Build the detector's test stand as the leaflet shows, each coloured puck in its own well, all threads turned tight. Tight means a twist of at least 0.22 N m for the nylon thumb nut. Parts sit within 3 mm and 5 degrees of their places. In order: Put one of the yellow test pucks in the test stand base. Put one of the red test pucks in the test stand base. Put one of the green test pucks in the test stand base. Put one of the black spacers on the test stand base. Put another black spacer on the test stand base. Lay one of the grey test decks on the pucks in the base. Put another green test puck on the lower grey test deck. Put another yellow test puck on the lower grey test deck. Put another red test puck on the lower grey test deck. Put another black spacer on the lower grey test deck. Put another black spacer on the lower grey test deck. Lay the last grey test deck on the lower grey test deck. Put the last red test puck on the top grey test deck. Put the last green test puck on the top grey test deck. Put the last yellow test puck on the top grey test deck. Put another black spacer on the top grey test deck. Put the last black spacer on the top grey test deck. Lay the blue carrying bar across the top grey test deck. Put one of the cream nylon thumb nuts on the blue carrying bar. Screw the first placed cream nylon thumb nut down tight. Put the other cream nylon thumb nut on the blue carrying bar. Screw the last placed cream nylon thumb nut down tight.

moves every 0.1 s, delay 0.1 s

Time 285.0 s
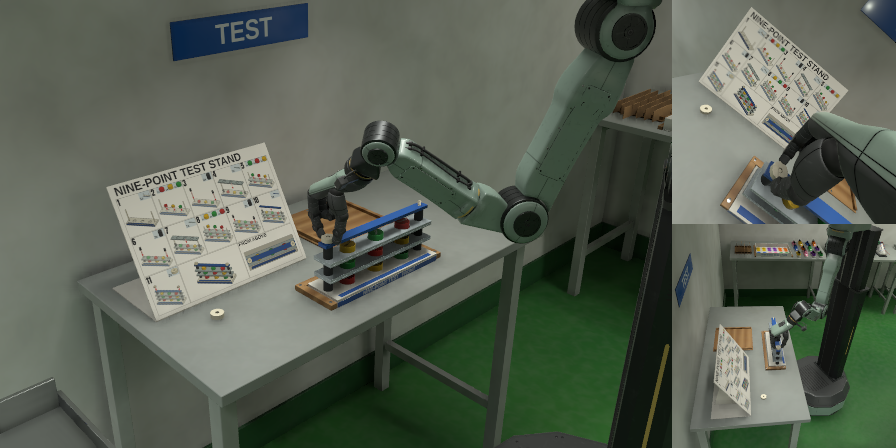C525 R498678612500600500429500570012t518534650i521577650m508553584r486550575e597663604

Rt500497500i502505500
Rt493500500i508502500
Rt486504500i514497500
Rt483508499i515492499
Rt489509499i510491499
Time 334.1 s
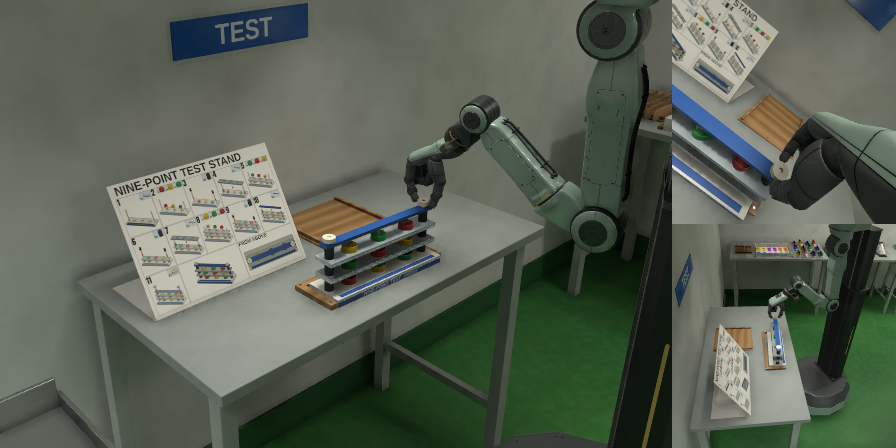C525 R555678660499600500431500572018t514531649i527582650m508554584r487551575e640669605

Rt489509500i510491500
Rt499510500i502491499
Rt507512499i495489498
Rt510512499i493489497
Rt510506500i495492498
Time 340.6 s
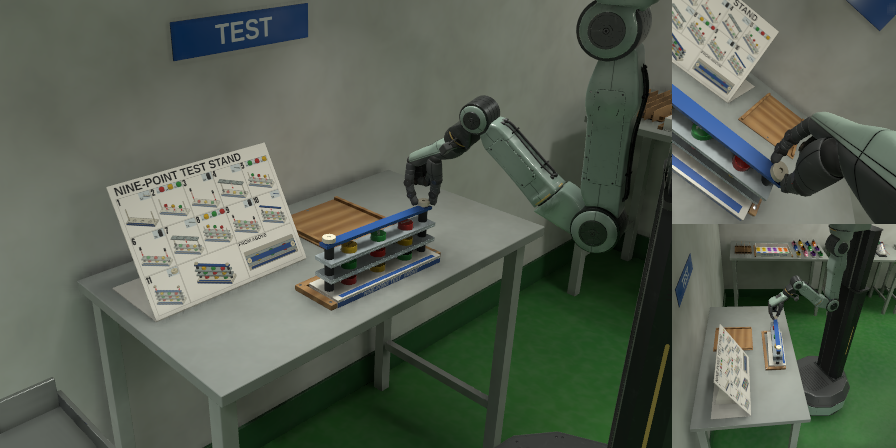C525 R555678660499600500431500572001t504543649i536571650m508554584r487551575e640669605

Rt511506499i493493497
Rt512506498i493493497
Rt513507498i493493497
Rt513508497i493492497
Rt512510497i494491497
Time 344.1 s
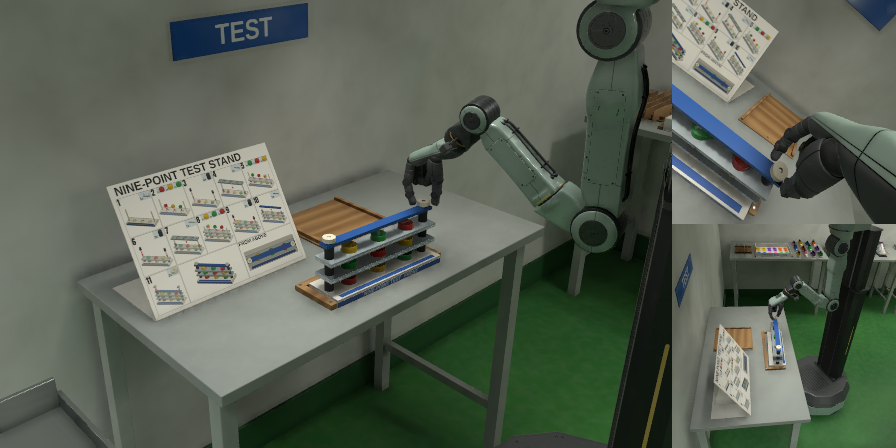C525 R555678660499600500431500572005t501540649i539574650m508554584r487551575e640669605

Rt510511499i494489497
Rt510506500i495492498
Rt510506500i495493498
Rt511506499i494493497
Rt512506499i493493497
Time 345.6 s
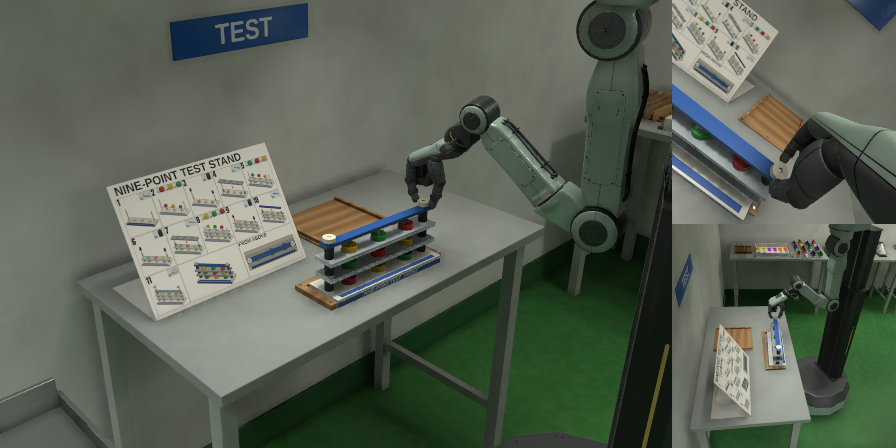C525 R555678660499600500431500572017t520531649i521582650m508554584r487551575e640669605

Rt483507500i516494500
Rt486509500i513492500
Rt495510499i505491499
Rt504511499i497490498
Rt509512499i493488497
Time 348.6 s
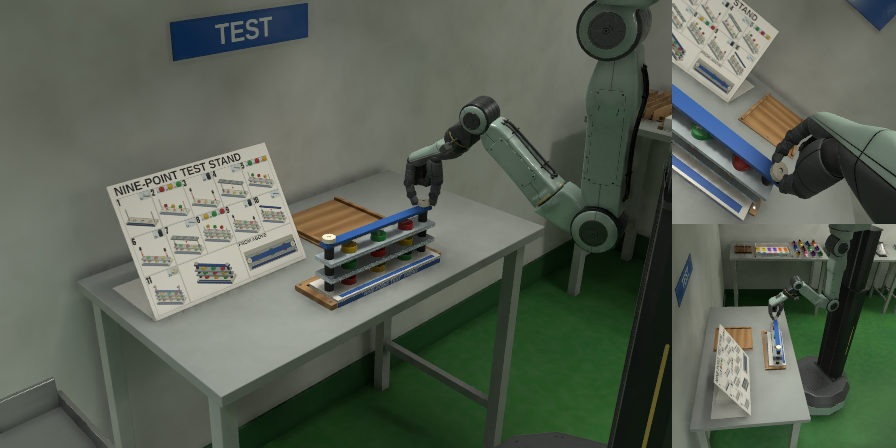C525 R555678660499600500431500572005t507540649i533573650m508554584r487551575e640669605

Rt513507498i492492497
Rt513509497i493491497
Rt512510497i494490497
Rt510512497i497490497
Rt504499500i498502500
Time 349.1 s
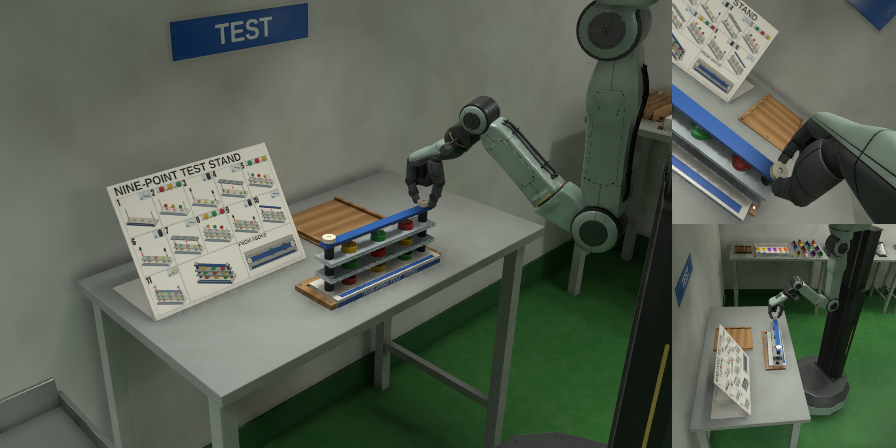C525 R555678661499600500431500572012t518535649i521577650m508554584r487551575e641669605

Rt502496500i500505500
Rt500496500i502505500
Rt493498500i507502500
Rt486503500i513497500
Rt483508500i516492500
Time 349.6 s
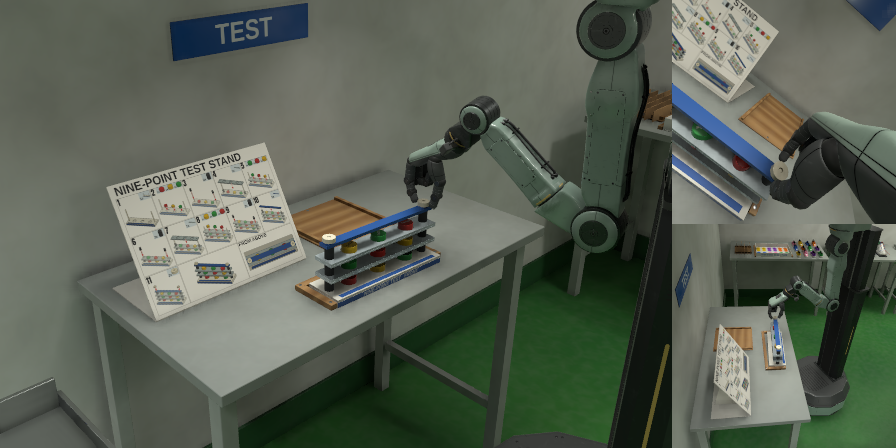C525 R555678660499600500431500572018t515531649i526582650m508554584r487551575e640669605

Rt488510499i511491499
Rt497510499i503491499
Rt505511499i496490498
Rt509511499i494489497
Rt510507500i495491498
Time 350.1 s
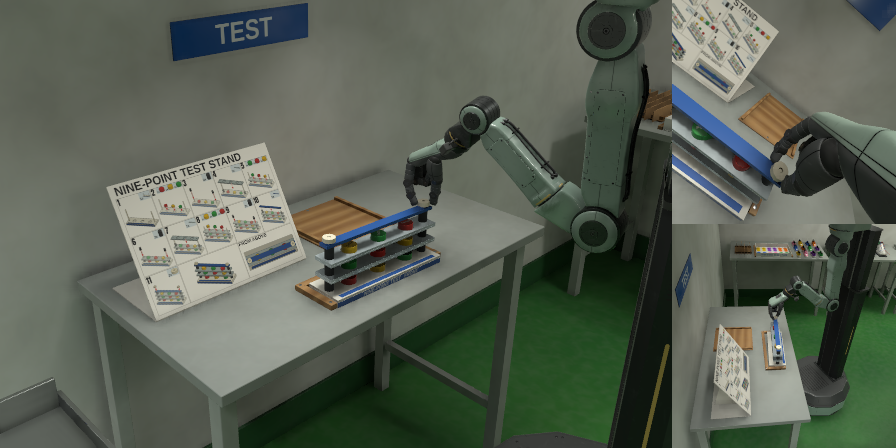C525 R555678660499600500431500572001t503543649i537571650m508554584r487551575e640669605

Rt510506500i495492498
Rt511506499i494493497
Rt512506499i493493497
R500501500t513506498i492493497
Rt513507497i492492496
Rt513509497i493491497
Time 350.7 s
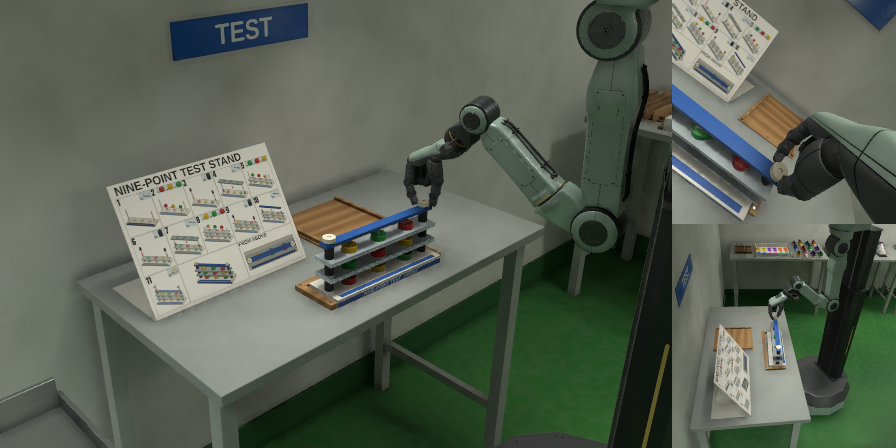C525 R555678660499600500431500572007t509538649i531575651m508554584r487551575e640669605

Rt511510497i494490497
Rt509511497
Rt503499500i497501500
Rt501496500i499504500
Rt501495500i500505500
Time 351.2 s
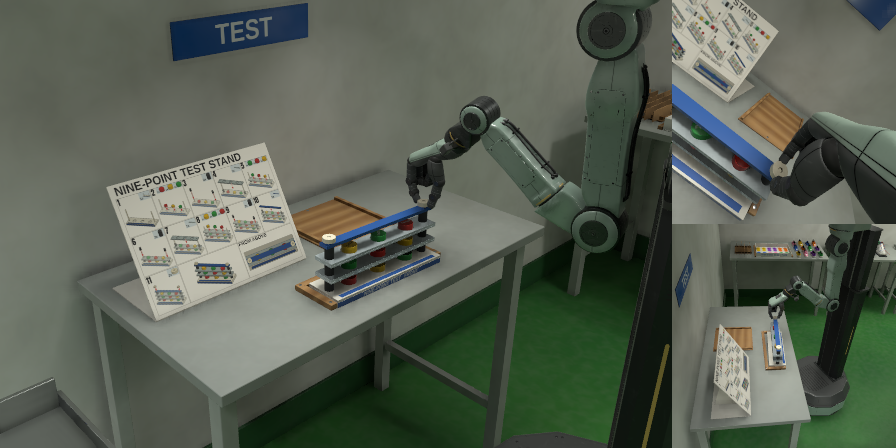C525 R555678660499600500431500572013t519534649i521578650m508554584r487551575e641669605

Rt496497500i504503500
Rt488501500i511499500
Rt483506500i516494500
Rt485509499i514492499
Rt493509499i506491499
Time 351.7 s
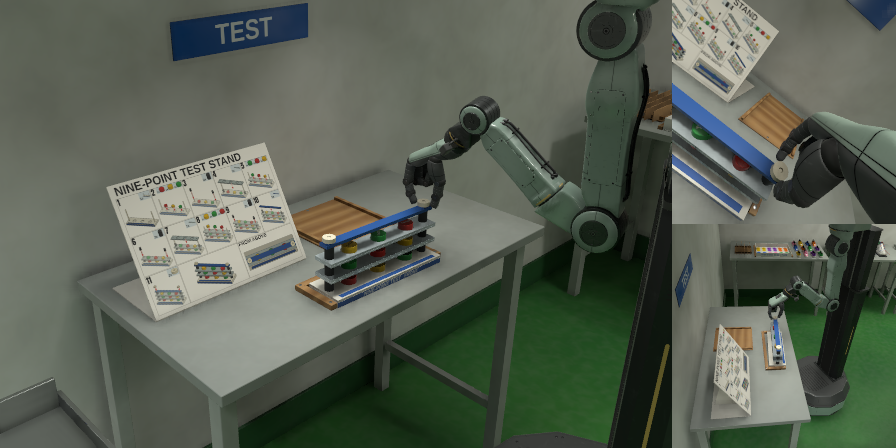C525 R555678660499600500431500572015t508533649i532580651m508554584r487551575e640669605

Rt503510499i499490498
Rt508512500i494489498
Rt510507500
Rt509506500i495493498
Rt510505499i495494497
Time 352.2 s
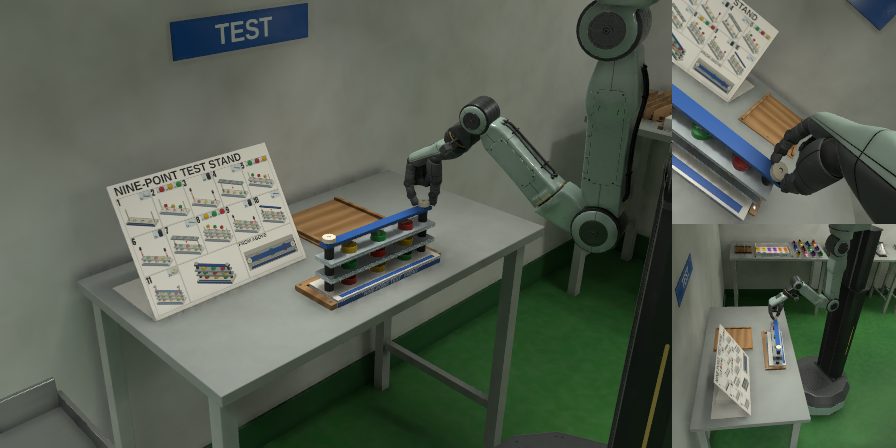C525 R555678660499600500431500572000t504543649i536570650m508554584r487551575e640669605

Rt511505499i494494497
Rt512506498i493494497
Rt512506498i492493497
Rt513508497i493493497
Rt512509497i494491497
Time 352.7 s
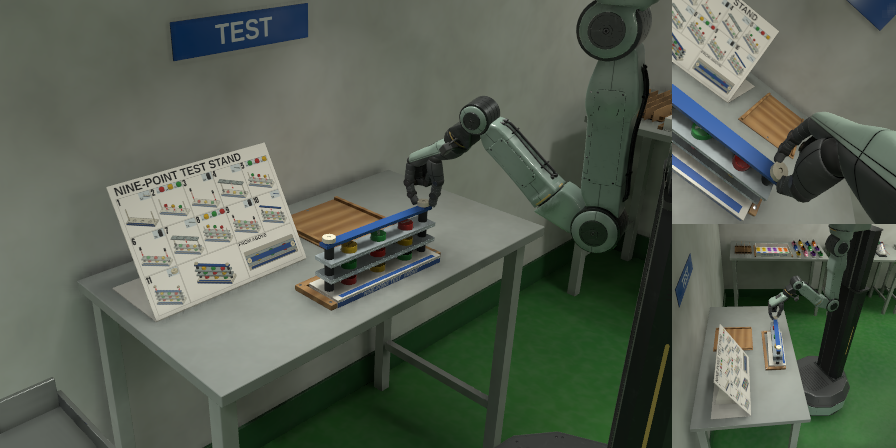C525 R555678660499600500431500572007t510538649i530575650m508554584r487551575e640669605

Rt510511497i495490497
Rt505499500i496501500
Rt503497500i498504500
Rt502496500i500505500
Rt498497500i502504500
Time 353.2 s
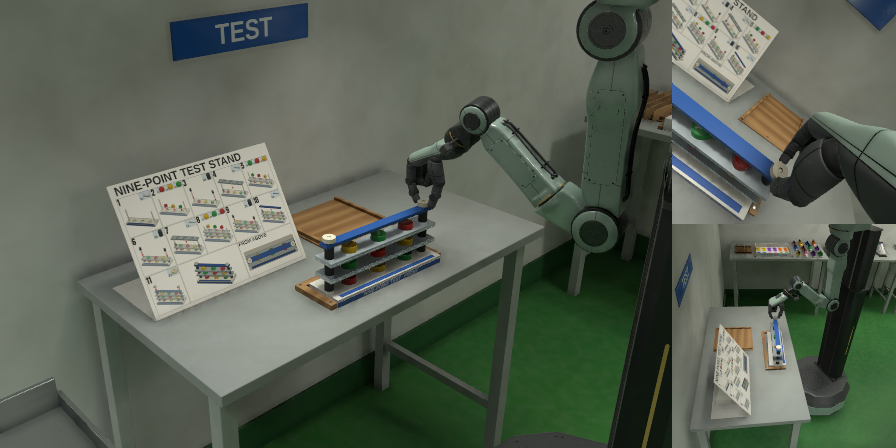C525 R555678660499600500431500572015t520533649i521580650m508554584r487551575e641669605

Rt491499500i508501500
Rt485504500i514496500
Rt484508500i516492500
Rt490509500i510491500
Rt499510499i502491499
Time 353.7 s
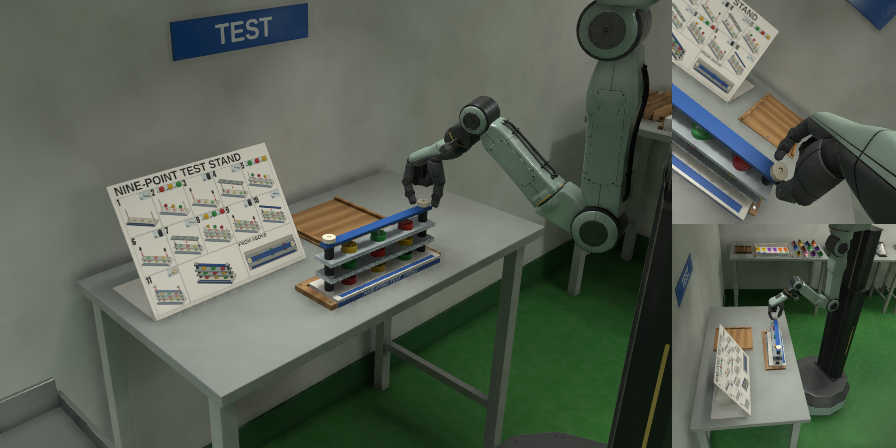C525 R555678660499600500431500572013t505534649i535578650m508554584r487551575e640669605

Rt506512499i495489498
Rt509512499i493489497
Rt509506500i494492498
Rt510506499i495493497
Rt511505499i495493497
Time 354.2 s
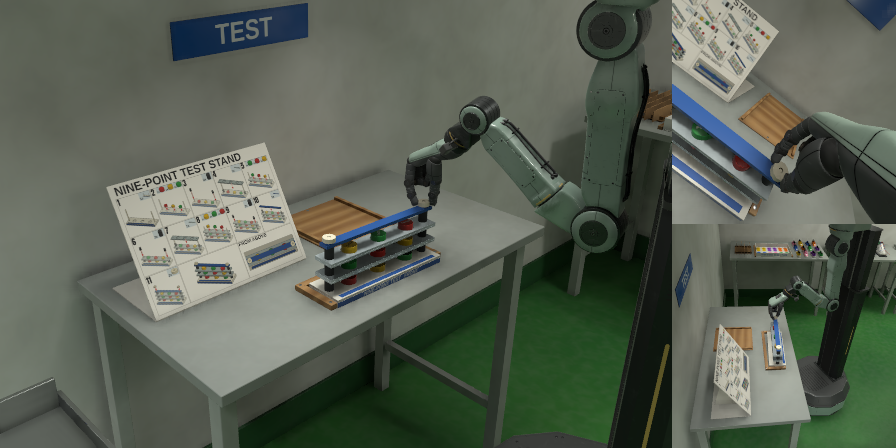C525 R555678660499600500431500572000t504543649i536571650m508554584r487551575e640669605

Rt512505498i494494497
Rt513506498i493494497
Rt513507498i492493497
Rt513509497i493492497
Rt512510497i494491497
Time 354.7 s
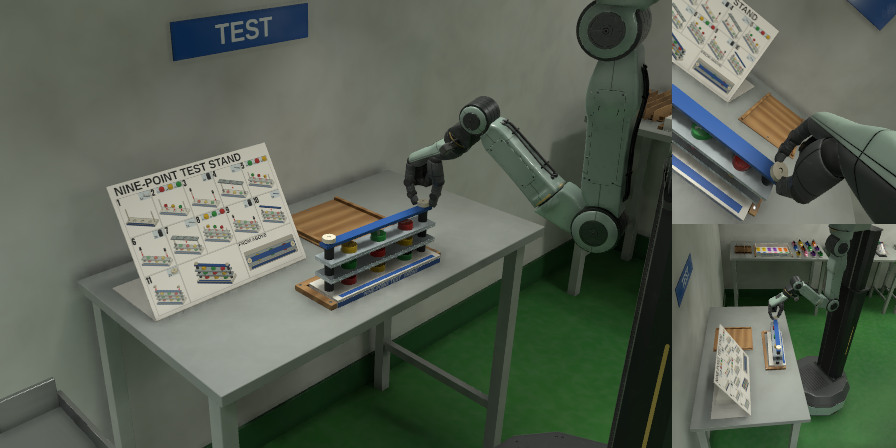C525 R555678660499600500431500572009t511537649i529576650m508554584r487551575e641669605

Rt510512497
Rt504499500i497502500
Rt503496500i499505500
Rt501496500
Rt495498500i505502500
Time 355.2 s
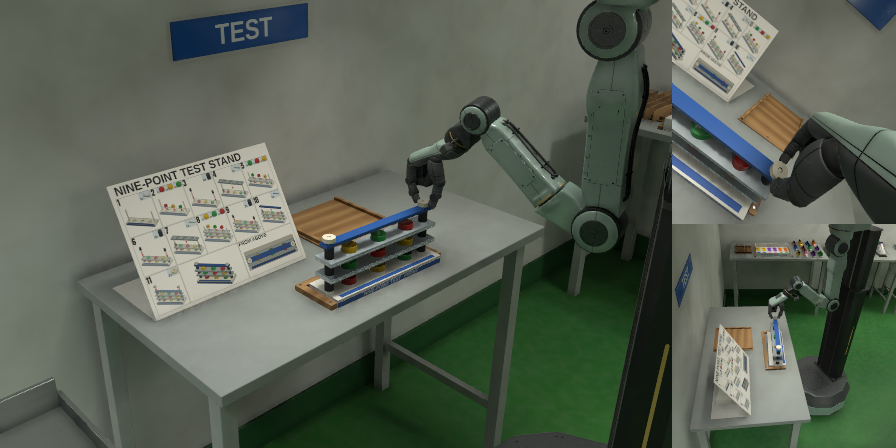C525 R555678660499600500431500572015t519533649i521580650m508554584r487551575e641669605

Rt487502500i512498500
Rt483507500i516493500
Rt486509500i514492500
Rt495510499i505491499
Rt504511499i497490498
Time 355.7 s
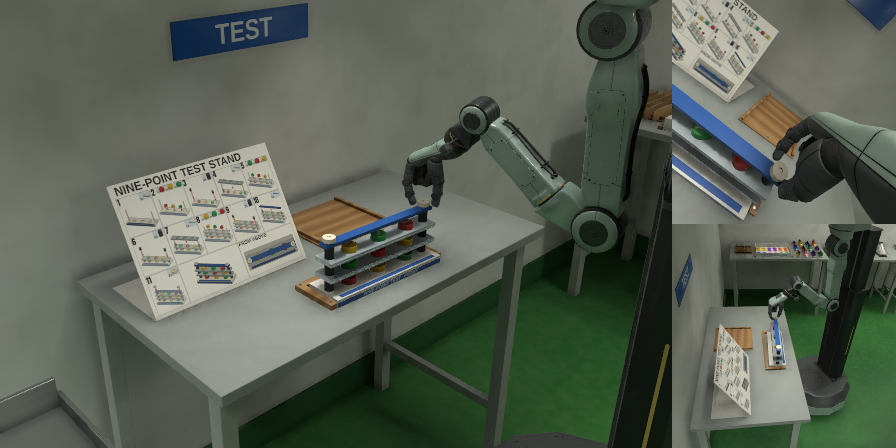C525 R555678660499600500431500572010t502536649i538576650m508554584r487551575e640669605

Rt509512499i493488497
Rt510507500i494491498
Rt510506500i495492498
Rt511506499i495493497
Rt512506499i494493497
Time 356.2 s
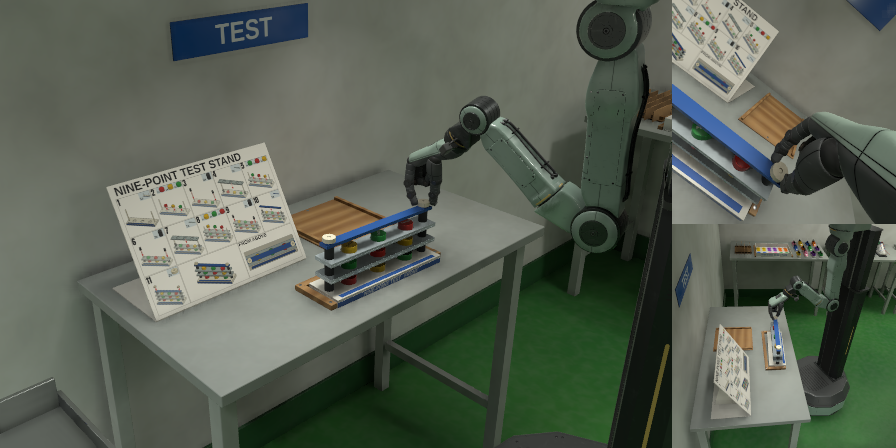C525 R555678660499600500431500572002t504542649i536572650m508554584r487551575e640669605

Rt513506498i493493497
Rt513507498i492492497
Rt512508497i492491497
Rt511510497i493490497
Rt510511497i496490497
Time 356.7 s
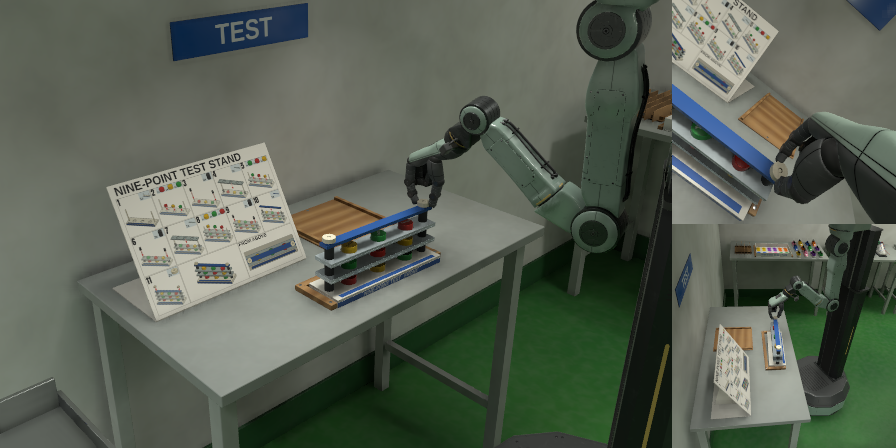C525 R555678661499600500431500572010t514536649i526576651m508554584r487551575e640669605

R500500499t504499499i497501499
Rt502497499i499504499
Rt501495500i500505500
Rt497497500i503503500
Rt490500500i510500500
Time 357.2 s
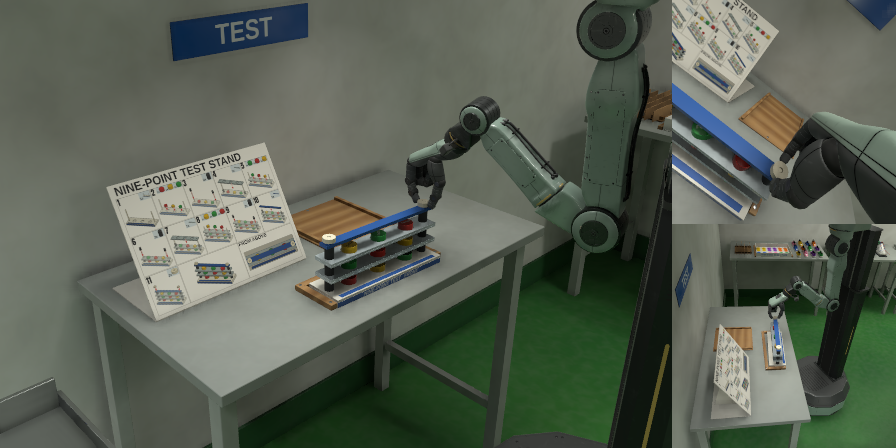C525 R555678660499600500431500572017t520532649i521581650m508554584r487551575e641669605

Rt484505500i515495500
Rt484509500i515492500
Rt491509500i508491500
Rt500510500i500491499
Rt508511499i495489498
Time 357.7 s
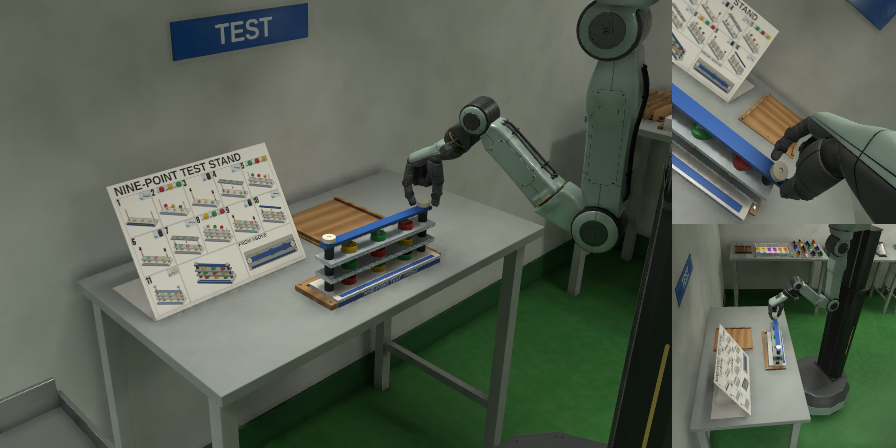C525 R555678660499600500431500572007t501538649i539574650m508554584r487551575e641669605

Rt510511499i494489497
Rt509506500i495493498
Rt510505500i495494498
Rt511505499i494494497
Rt512505498i493494497
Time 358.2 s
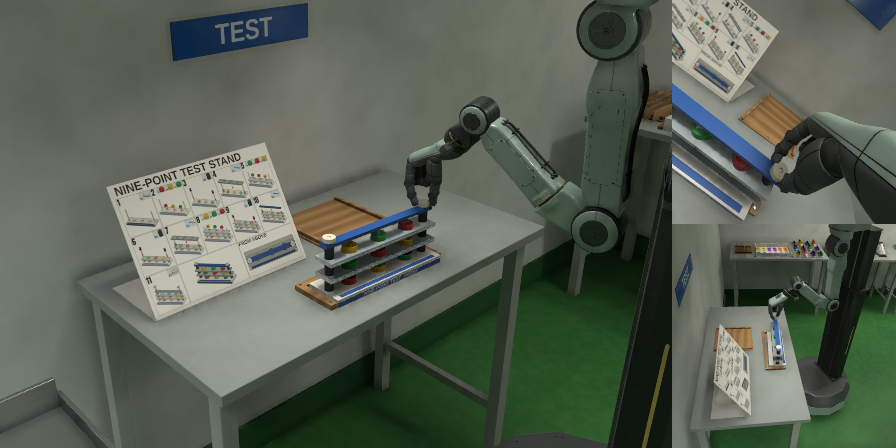C525 R555678660499600500431500572001t505542649i535571650m508554584r487551575e641669605

Rt513506498i493494497
Rt513507497i493493497
Rt512509497i493492497
Rt511510497i494491497
Rt509511497
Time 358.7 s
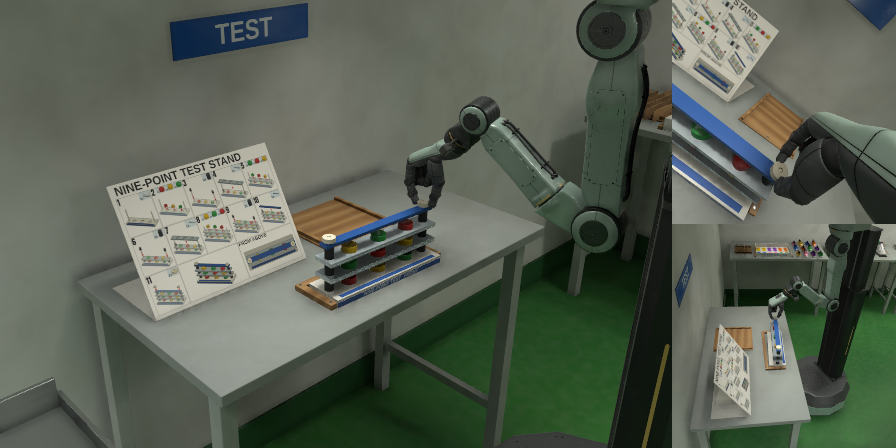C525 R555679660499600500431500572010t515536649i525576650m508554584r487551575e641669605

Rt503498500i498503500
Rt502495500i500506500
Rt499496500i501505500
R500500500t493498500i507502500
Rt486503500i513497500
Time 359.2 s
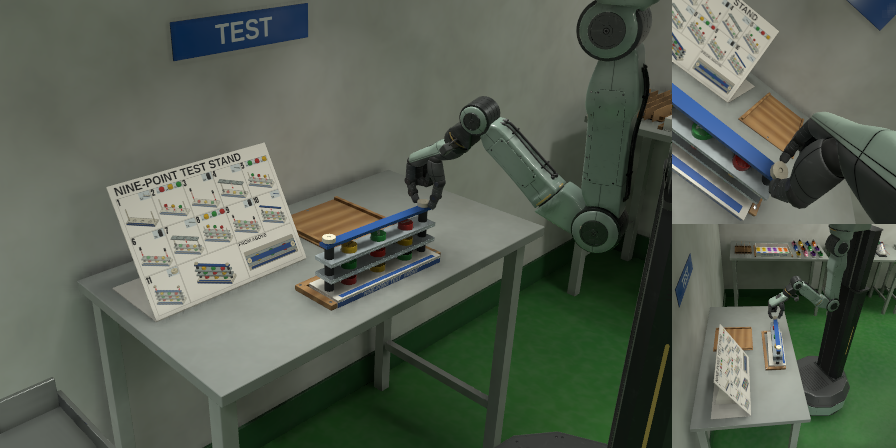C525 R555678660499600500431500572018t519531649i522582650m508554584r487551575e641669605

Rt483508500i516492500
Rt488510500i512491500
Rt497510499i504491499
Rt506511499i496490498
Rt509511498i493489497
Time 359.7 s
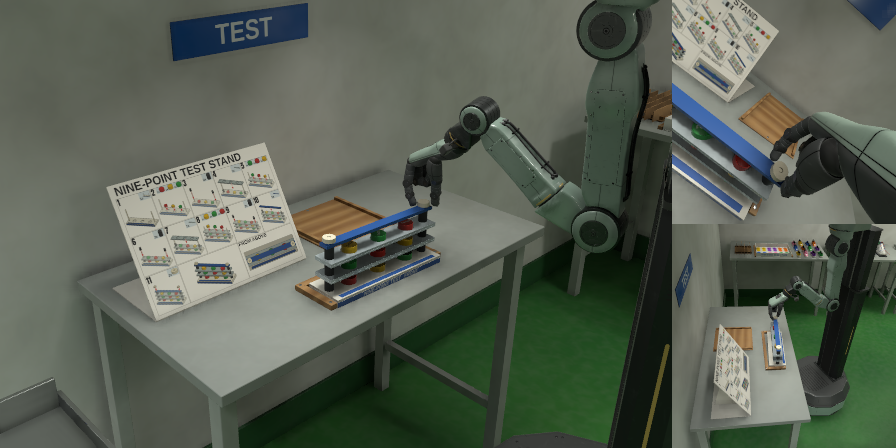C525 R555679660499600500431500572004t501540649i540573650m508554584r487551575e641669605

Rt510506500i494492498
Ri495493498
Rt510505499i494493497
Rt512506498i494494497
Rt513506498i493494497
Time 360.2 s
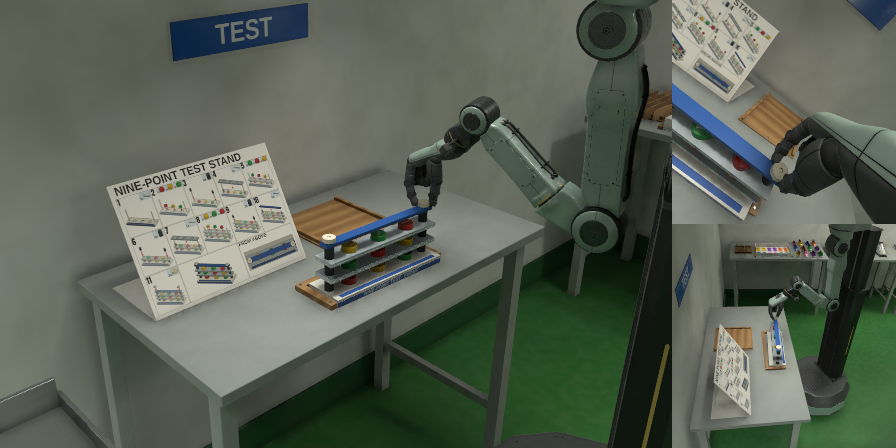C525 R555678660499600500431500572002t505542649i535572650m508554584r487551575e641669605

Rt513507498i492493497
Rt513509497i492492497
Rt513510497i494490497
Ri497489497
Rt505499500i498501500
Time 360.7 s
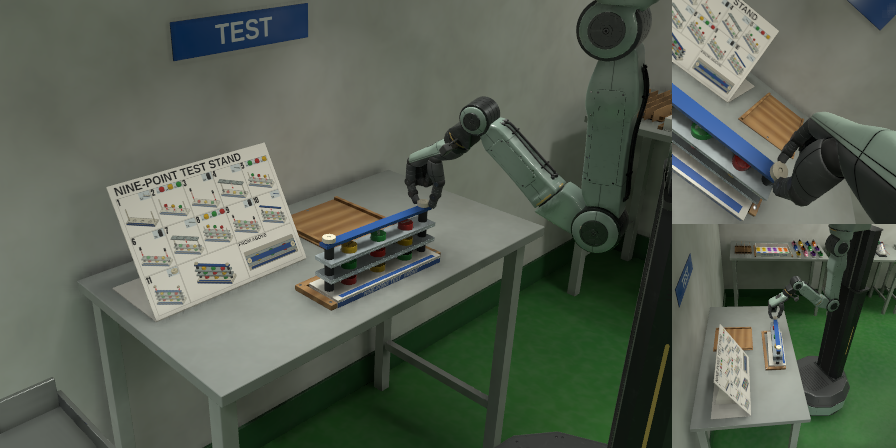C525 R555679660499600500431500572012t516535649i523578650m508554584r487551575e641669605

Rt502497500i499504500
Rt501496500i500505500
Rt496498500i504502500
Rt489501500i511499500
Rt483506500i515494500
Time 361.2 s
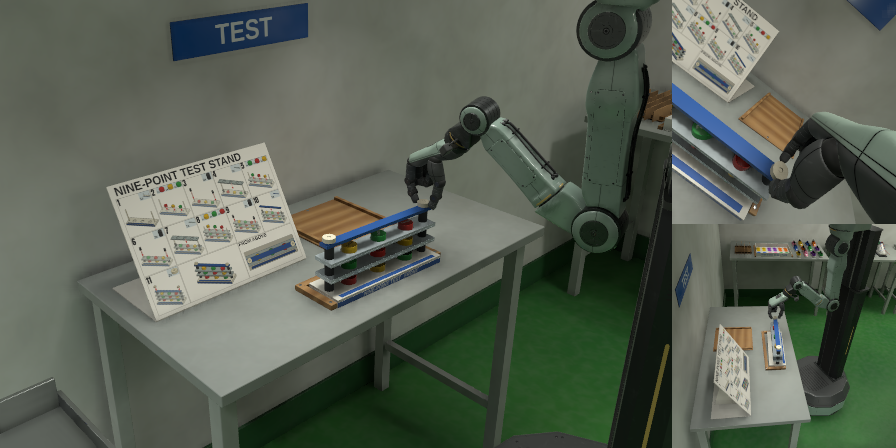C525 R555679660499600500431500572018t519531649i522582650m508554584r487551575e641669605

Rt484509500i514492500
Rt493509499i507491499
Rt503511499i499490498
Rt509512499i494488497
Rt510507500i494491498
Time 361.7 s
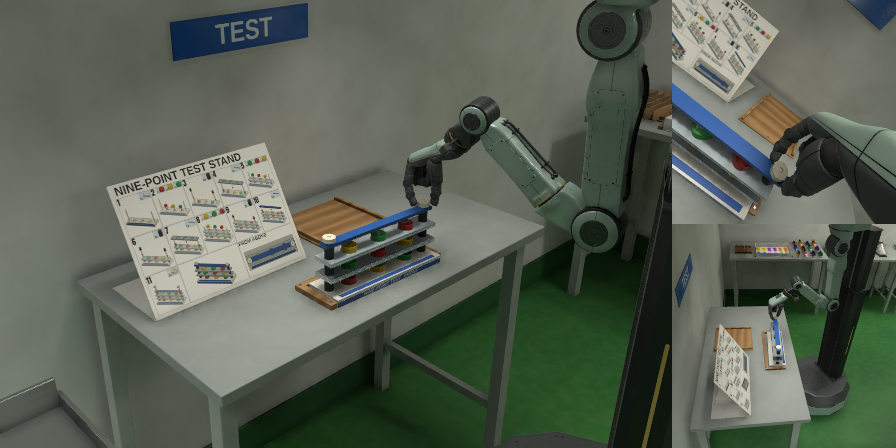C525 R555679660499600500431500572002t502542649i538571650m508554584r487551575e641669605

Rt510506500i495493498
Rt510506499i494493497
Rt511506499i494493497
Rt512506498i493493497
Rt512507498i492493497
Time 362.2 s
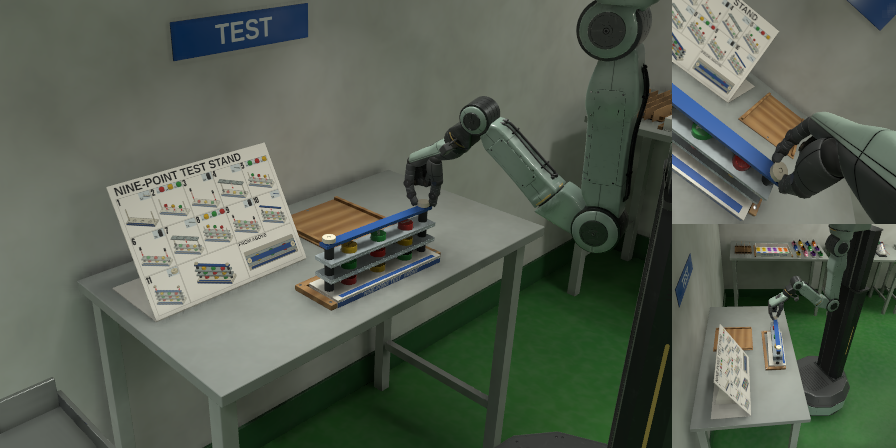C525 R555678660499600500431500572004t507540649i534573650m508554584r487551575e641669605

Rt513508497i493492497
Rt512509497i494491497
Rt510510497i495490497
Rt505499500i495501500
Rt503497500i497504500
